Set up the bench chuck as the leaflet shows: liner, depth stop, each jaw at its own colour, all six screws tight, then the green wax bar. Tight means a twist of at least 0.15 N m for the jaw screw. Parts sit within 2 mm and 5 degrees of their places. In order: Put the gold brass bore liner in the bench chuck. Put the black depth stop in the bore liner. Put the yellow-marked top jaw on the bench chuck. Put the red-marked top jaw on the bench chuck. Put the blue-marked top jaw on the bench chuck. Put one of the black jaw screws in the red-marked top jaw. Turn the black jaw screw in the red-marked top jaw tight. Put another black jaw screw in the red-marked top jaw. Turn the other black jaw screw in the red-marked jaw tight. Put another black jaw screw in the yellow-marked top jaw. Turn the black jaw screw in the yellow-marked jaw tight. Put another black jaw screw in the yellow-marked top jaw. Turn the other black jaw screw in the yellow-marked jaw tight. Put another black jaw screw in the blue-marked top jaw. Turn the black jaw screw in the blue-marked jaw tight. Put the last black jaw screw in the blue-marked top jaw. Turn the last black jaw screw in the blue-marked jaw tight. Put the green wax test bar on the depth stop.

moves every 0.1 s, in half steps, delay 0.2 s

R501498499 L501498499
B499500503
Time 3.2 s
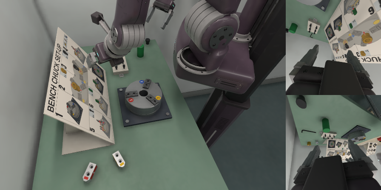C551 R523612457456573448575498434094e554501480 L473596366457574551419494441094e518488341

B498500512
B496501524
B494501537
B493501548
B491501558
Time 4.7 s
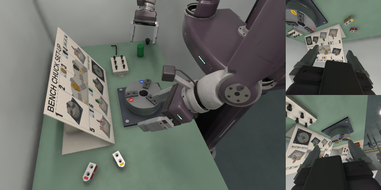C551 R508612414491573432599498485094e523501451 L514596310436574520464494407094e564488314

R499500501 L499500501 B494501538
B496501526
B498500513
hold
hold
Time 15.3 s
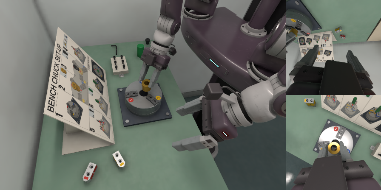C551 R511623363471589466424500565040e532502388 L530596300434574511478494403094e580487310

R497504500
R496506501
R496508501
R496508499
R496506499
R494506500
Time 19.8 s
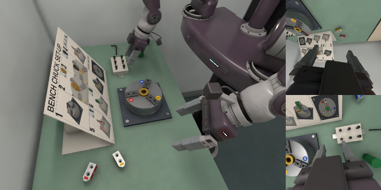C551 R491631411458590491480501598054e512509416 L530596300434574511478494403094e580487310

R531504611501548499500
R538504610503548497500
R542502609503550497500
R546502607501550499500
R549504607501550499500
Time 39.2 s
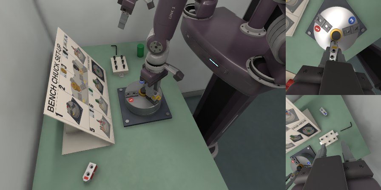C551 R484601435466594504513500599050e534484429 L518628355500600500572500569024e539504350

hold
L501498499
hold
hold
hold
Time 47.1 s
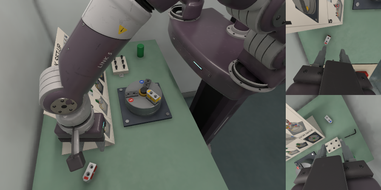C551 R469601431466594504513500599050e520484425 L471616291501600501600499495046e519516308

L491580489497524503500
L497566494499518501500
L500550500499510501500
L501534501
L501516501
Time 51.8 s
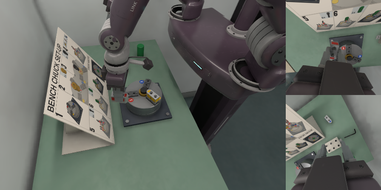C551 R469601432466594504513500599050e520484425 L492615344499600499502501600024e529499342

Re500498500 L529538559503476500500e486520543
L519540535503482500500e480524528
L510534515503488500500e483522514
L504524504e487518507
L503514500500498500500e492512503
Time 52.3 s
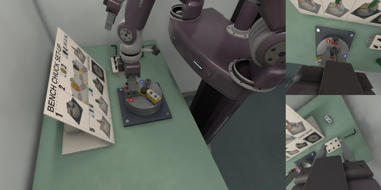C551 R469601432466594504513500599050e520484425 L498623360500600499480501598024e527503351

L503506500e496506501
Le499502501
hold
hold
hold
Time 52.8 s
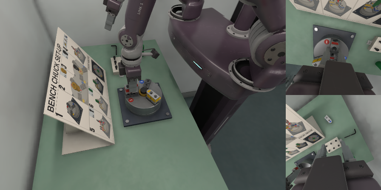C551 R469601432466594504513500599050e520484425 L499627361500600500478500597024e525506352

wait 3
L501502499
L503506497
L503508497
L503510497
L503510497
L501508499
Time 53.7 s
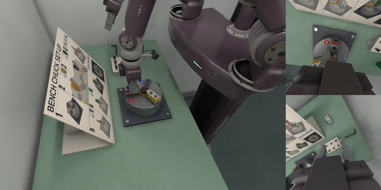C551 R469601431466594504513500599050e520484425 L499628360500600500478500597024e524507352

L503508500
L503510500
L501510499
hold
L501498499
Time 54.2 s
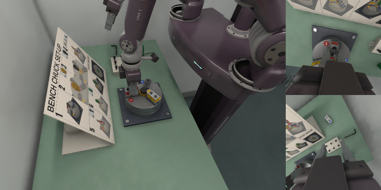C551 R469601431466594504513500599050e520484425 L499631360500600500478500598024e523509352

hold
hold
hold
hold
hold
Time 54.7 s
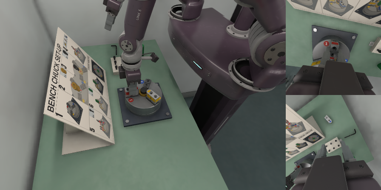C551 R469601432466594504513500599050e520484425 L499631360500600500478500597024e523509352

R501486501497510500496 L501498499500500500524
R496476507493522499500
R483484523487542496500
R471502538482560496500 L504496499
R462526550477576495500 L503484500
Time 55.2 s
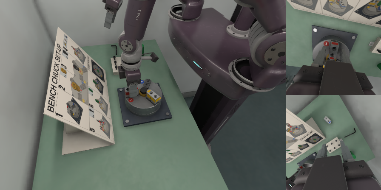C551 R468598433467594505524504597046e520483425 L498631360500600500478500597048e523509352

R461542551477588495500 L503470497
R461550543476594493500 L510452482500498503500
R461550531476594496500 L518440462500496506500
R461550517477594495500 L528442435501492507500
R459550505479594493500 L536452412503488508500
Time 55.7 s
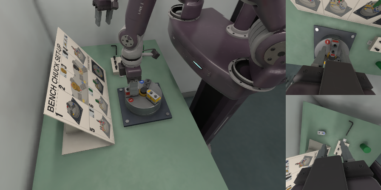C551 R457608444478597505584516551046e504493433 L499623358499600500477500597048e528500348

R455552489480596492500 L543460399502482510500
R450552476483594492500 L543468396499480510500
R449552464486594492500 L543474396496480510500
R446556452487594490500 L543476394494480511500
R447556448491582492500 L544476392494478511500
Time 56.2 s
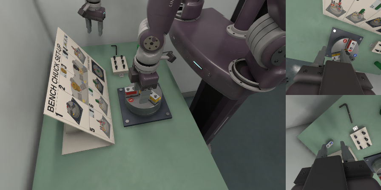C551 R445622443490600502593510465046e487509433 L509612334489599500464496593048e540489332

R453554451494568492500 L544474389493476513500
R464550462497552494500 L541470386492476511500
R477544475499538496500 L544468384490474510500
R490536487499520499500 L546468382489472509500
R497526494 L547470384487470507500
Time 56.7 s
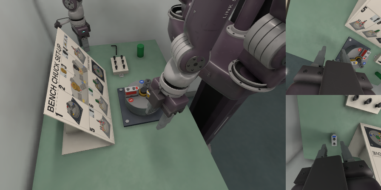C551 R433636433500600500556500417046e477524428 L518607310479598493448495585048e551485321

R501512499 L547472389487472504500
R501502499500500503500 L544474395489474503500
L540482408492478500500
L535488425494482500500
L525496446494488500500
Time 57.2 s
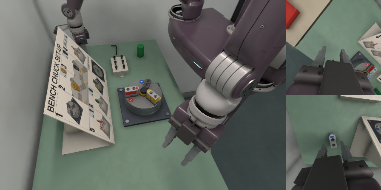C551 R432642431501600500548499412046e475530427 L529601283476595479429498570048e563483314

L518502464496492501500
L513500481
L508498491
hold
hold
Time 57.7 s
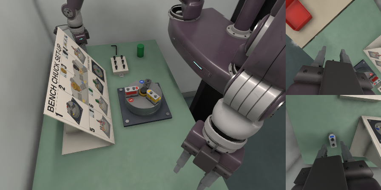C551 R432642431500600500548500412046e475530427 L534602272478594474422499563048e565485309

hold
hold
L503498500
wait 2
R503510500500502500500
R503524500
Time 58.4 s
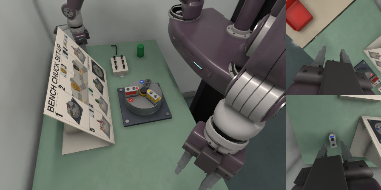C551 R432642431500600500548500412046e475530427 L534601271478594474422500563048e565485310

R504538501500504500500
R503540503
R503532503
R503520500
R503508500
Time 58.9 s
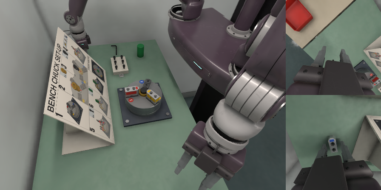C551 R432651431501600500546499411046e473537427 L534601271478594474422500563048e565485309

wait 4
R503498500500500500460
R503498500500500500460
R500498500500500500460
R500498500
hold
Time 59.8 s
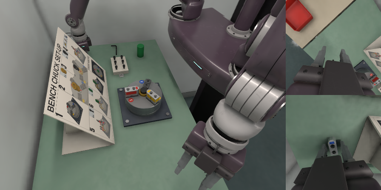C551 R432652431501600500546499411046e473538427 L534601271478594474422500563048e565485309

R503498500500500500476
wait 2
R503492500
R503482500
R503464500
R503446500
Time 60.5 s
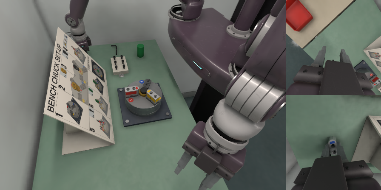C551 R432651431501600500546499411024e473538427 L534601271478594474422500563048e565485309

R503434500
R503426500
R501428499
R501440499
R501456501
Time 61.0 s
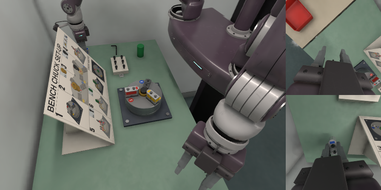C551 R432634431500600500546500411024e477524427 L534601271478594474422500563048e566485310

R501468501
R501480501
R501490499
hold
hold
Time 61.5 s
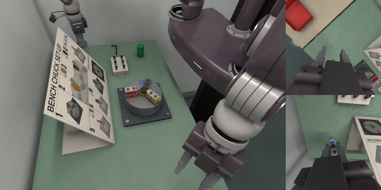C551 R432627431501600500546499411024e479519427 L534601271478594474422500563048e565485309

hold
B496501500
B485502500
B470504500
B456506500
R513490504 B448507500
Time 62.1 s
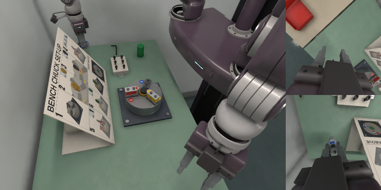C551 R437628432502600500546499411024e486518428 L539602273479594474422500563048e572484311

B445507500
B448507500
B457506500
B469505500
B485502500
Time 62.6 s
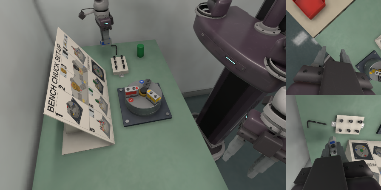C551 R465627440500600500546500411024e512519435 L567601280478594473422499563048e598485318

hold
hold
hold
hold
hold
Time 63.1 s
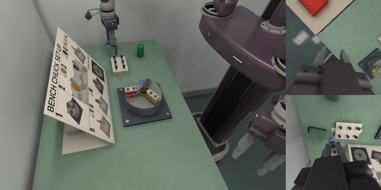C551 R468628440501600500546499411024e515519436 L570602280478594474422500563048e601485318

hold
hold
hold
hold
R508490491500488500500
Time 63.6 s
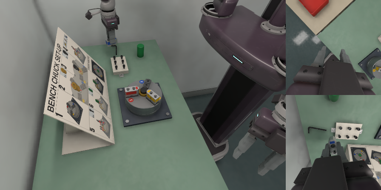C551 R468627440501600500546499411024e515519436 L570601281478594474422499563048e602485319

R518484481500472500500
R527482464500454500500
R536486449500436500500
R543488439500418500500
R546490436499408499500
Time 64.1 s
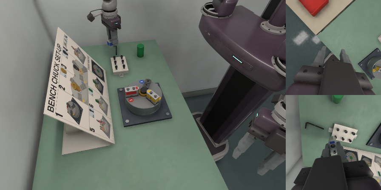C551 R472625435501600500567500426024e517516433 L570601281478594473422500563048e602485319

R545492437499402499500
R543494442499402499500
R541496447499402499500
R536496449500400500500
R535496450500402500500
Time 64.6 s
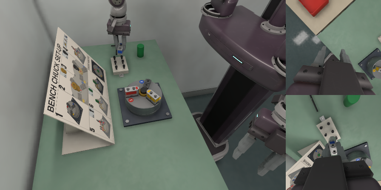C551 R483623419501600500600499503024e523509424 L570601280478594474422500563048e602485319

R536496452499402499500
R535496453499402499500
R534496454500404500500
R535496453500402500500
R535494453500402500500
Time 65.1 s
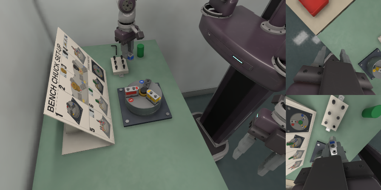C551 R492623406500600500559500581024e527506416 L570601280478594474422499563048e602485319

R535496453499402499500
R536496452499402499500
R539498449500402500500
R541498444500404500500
R542498440500406500500
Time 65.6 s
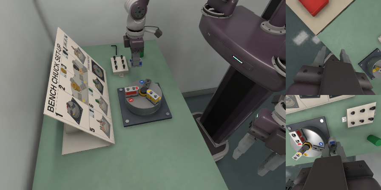C551 R502622391500600500462500593024e534504406 L570601280478594474422499563048e602485319

R542500443499410499500
R538504447499422499500
R532508456500434500500
R521514473500456500500
R511518486499476499500
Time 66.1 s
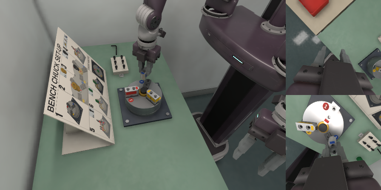C551 R513623377500600501408500540024e539504396 L570601280478594474422499563048e602485319

R504516496499490499500
R503510500
hold
hold
hold
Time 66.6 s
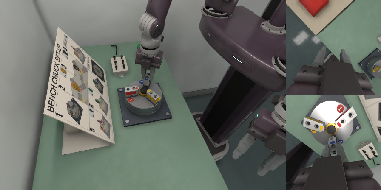C551 R514627375501600501404501529024e538507393 L570601280478594474422499563048e602485319

R500498503
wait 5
R501498504
hold
hold
hold
R503502503
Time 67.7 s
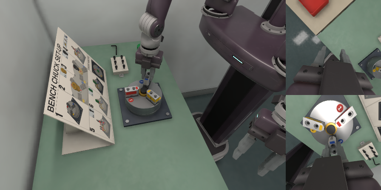C551 R514627375501600501404501529024e538507394 L570601280478594474422499563048e601485319

R503506503
R501508504
R499510504
R499510504
R500508503499498501500
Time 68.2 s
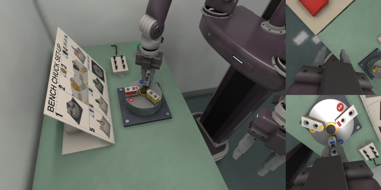C551 R514629375501600501404501529024e537508393 L570601280478594474422499563048e601485319

R501508501
R503510503
R503510503
R501508504
hold
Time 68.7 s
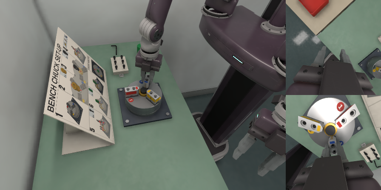C551 R514631375500600500404500529024e536510393 L570601280478594474422499563048e601485319

R500498503
R500498503500500500500
hold
hold
hold
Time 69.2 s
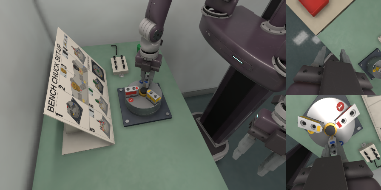C551 R514631375501600500404501529024e536510393 L570602280478594474422499563048e601485319

hold
R501498504500500500515
R503500503500500500512
R503500503
R503490503
R501478501
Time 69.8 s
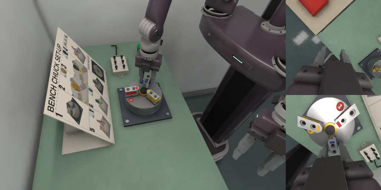C551 R514631376501600500404501529036e536510393 L570601280478594474422499563048e601485319

R494464511500496500500
R483454526500492500500
R469464548500488500500
R453486571500484500500
R441504585500478500500
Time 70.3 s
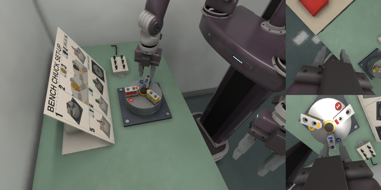C551 R511624379501600500403500525036e537504399 L570601280478594474422499563048e601485319

R440516587501472501500
R441522585501468501500
R443526587501466501500
R447526583501470501500
R451528575501478501500
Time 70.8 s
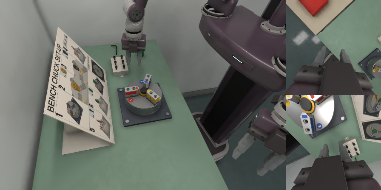C551 R497626398501600500400501504036e529507410 L570602280478594474422499563048e601485318

R460530561501484501500
R471532544501488501500
R483530526
R496526510
R501518501
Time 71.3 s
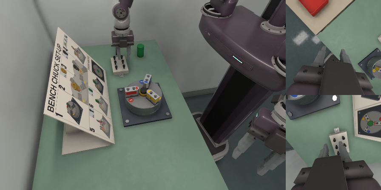C551 R485635416502600499401502484036e519517421 L570601281478594474422499563048e601485319

hold
hold
R501498501
hold
hold
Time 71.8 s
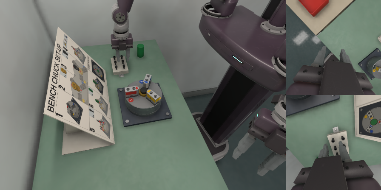C551 R485638417501600500401501484036e518519421 L570601280478594474422499563048e602485319

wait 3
R501498499
hold
hold
R501500501500500500488
R503510500
R503522500
R504534499
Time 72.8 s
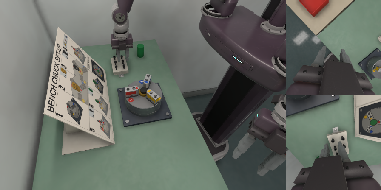C551 R485638416501600500401501484024e518520421 L570601280478594474422499563048e602485319

R504536499
R503528500
R503516500
R501506501
hold
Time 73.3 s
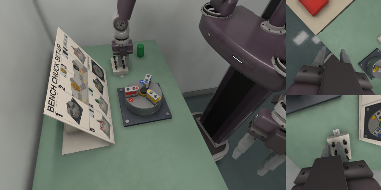C551 R485646416502600500401502484024e515526420 L570601280478594474422499563048e602485319

hold
hold
hold
R503500500500498500476
hold
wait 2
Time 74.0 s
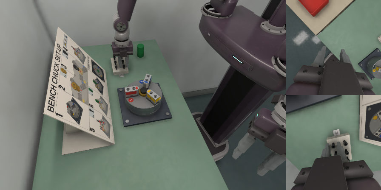C551 R485647416501600500401501483011e515527420 L570601280478594474422499563048e602485319

R500492500
R500484500
R501476501
R503470500
R506466489500492500500
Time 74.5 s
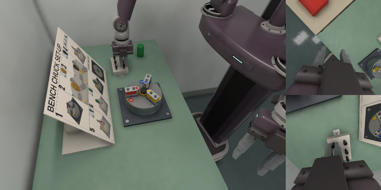C551 R485645416501600500401501483010e516524420 L570601280478594474422499563048e602485319

R510462470500478500500
R516458446500460500500
R523452425500442500500
R527450412500428500500
R530450406499416499500
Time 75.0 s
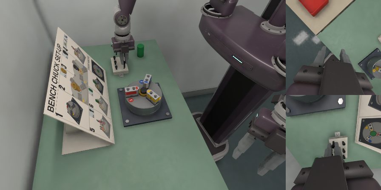C551 R487635408501600501408501462010e522516413 L570601281478594474422500563048e602485319

R530450404499410499500
R529452402499408499500
R529454402499410499500
R529456405499420499500
R526462413499432499500
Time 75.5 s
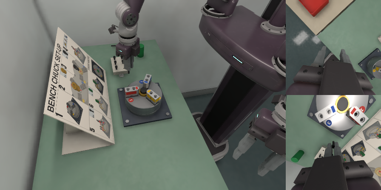C551 R494624385500600501455501411010e530509402 L570601280478594474422500563048e602485319

R523470425499446499500
R518486445499462499500
R511504466499476499500
R506512483497488500500
R503512494
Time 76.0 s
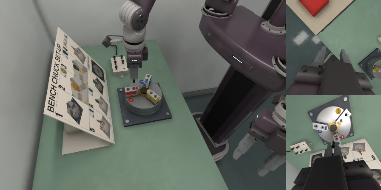C551 R500615363500600501511501401010e537506392 L570601280478594474422499563048e602485319

hold
R501502504500500500500
hold
hold
R501498501
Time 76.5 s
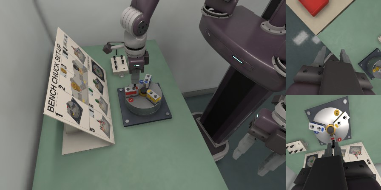C551 R501618361501600500516500401010e537508390 L570601280478594474422499563048e602485319

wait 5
R501498504
hold
hold
hold
R500502503
R499506501
R496508501
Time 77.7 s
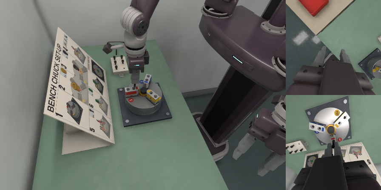C551 R501618361501600500516500401010e537509390 L570601280478594474422499563048e602485319

R496508501500500500500
R499508501
R500510503
R501510504
R501510501
